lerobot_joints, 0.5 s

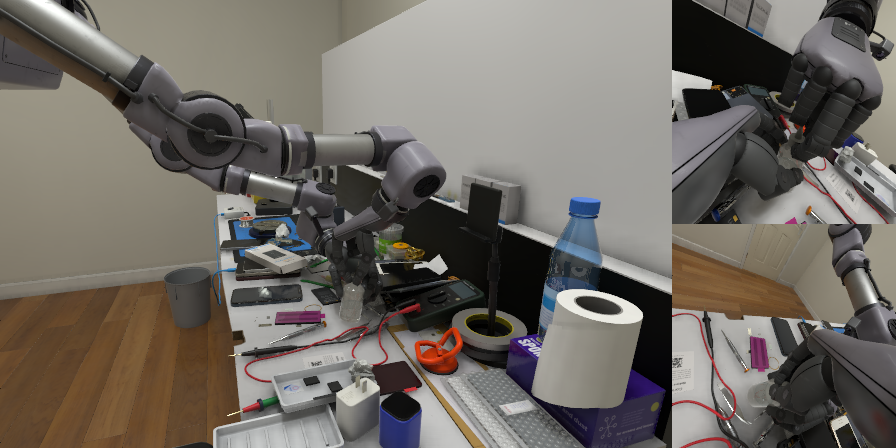R joints 47 -9 41 25 -109 -119, 540 -111 88, -1 -1 -100, -66 75 0, 6, tips 21 37 123, 21 52 123, 5 63 126, -12 43 55, -28 40 51. L joints 34 -14 39 61 -59 -25, 543 -100 48, -36 -79 -50, -91 42 -1, 30, tips 22 -25 124, 23 -72 126, 5 -69 125, -12 -43 56, -28 -40 50. Torso joints 492. Base. Camera 319 -733 378, 28 92 -28, 96 -29 -1
{"right_j1.pos": 47.1, "right_j2.pos": -9.3, "right_j3.pos": 40.6, "right_j4.pos": 25.1, "right_j5.pos": -108.5, "right_j6.pos": -119.2, "right_grip.pos": 6, "right_thumb_x.pos": 21.0, "right_thumb_y.pos": 37.1, "right_thumb_z.pos": 123.0, "right_index_x.pos": 20.9, "right_index_y.pos": 52.5, "right_index_z.pos": 123.2, "right_middle_x.pos": 5.0, "right_middle_y.pos": 63.1, "right_middle_z.pos": 126.2, "right_ring_x.pos": -11.8, "right_ring_y.pos": 43.5, "right_ring_z.pos": 55.3, "right_little_x.pos": -27.8, "right_little_y.pos": 40.3, "right_little_z.pos": 50.9, "left_j1.pos": 33.7, "left_j2.pos": -13.6, "left_j3.pos": 39.0, "left_j4.pos": 60.6, "left_j5.pos": -59.0, "left_j6.pos": -24.9, "left_grip.pos": 32, "left_thumb_x.pos": 22.0, "left_thumb_y.pos": -25.0, "left_thumb_z.pos": 123.6, "left_index_x.pos": 22.7, "left_index_y.pos": -72.3, "left_index_z.pos": 125.7, "left_middle_x.pos": 5.0, "left_middle_y.pos": -68.5, "left_middle_z.pos": 125.2, "left_ring_x.pos": -11.8, "left_ring_y.pos": -42.8, "left_ring_z.pos": 55.7, "left_little_x.pos": -27.7, "left_little_y.pos": -40.0, "left_little_z.pos": 50.4, "t1.pos": 492.4, "forward.pos": 0.0, "left.pos": 0.0, "turn_left.pos": 0.0}

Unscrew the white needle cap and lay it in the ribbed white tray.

{"right_j1.pos": 24.4, "right_j2.pos": -8.2, "right_j3.pos": 80.4, "right_j4.pos": 27.4, "right_j5.pos": -92.5, "right_j6.pos": -67.9, "right_grip.pos": 37, "right_thumb_x.pos": 13.3, "right_thumb_y.pos": 19.3, "right_thumb_z.pos": 124.3, "right_index_x.pos": 23.1, "right_index_y.pos": 72.4, "right_index_z.pos": 125.0, "right_middle_x.pos": 5.0, "right_middle_y.pos": 68.8, "right_middle_z.pos": 125.2, "right_ring_x.pos": -11.8, "right_ring_y.pos": 41.8, "right_ring_z.pos": 62.2, "right_little_x.pos": -26.6, "right_little_y.pos": 37.6, "right_little_z.pos": 57.9, "left_j1.pos": 32.9, "left_j2.pos": -13.8, "left_j3.pos": 39.2, "left_j4.pos": 59.8, "left_j5.pos": -59.0, "left_j6.pos": -24.8, "left_grip.pos": 16, "left_thumb_x.pos": 23.6, "left_thumb_y.pos": -71.5, "left_thumb_z.pos": 99.7, "left_index_x.pos": 19.9, "left_index_y.pos": -43.4, "left_index_z.pos": 115.7, "left_middle_x.pos": 5.0, "left_middle_y.pos": -47.5, "left_middle_z.pos": 116.9, "left_ring_x.pos": -11.7, "left_ring_y.pos": -42.8, "left_ring_z.pos": 55.6, "left_little_x.pos": -27.3, "left_little_y.pos": -39.2, "left_little_z.pos": 51.0, "t1.pos": 492.0, "forward.pos": 0.0, "left.pos": 0.0, "turn_left.pos": 0.0}
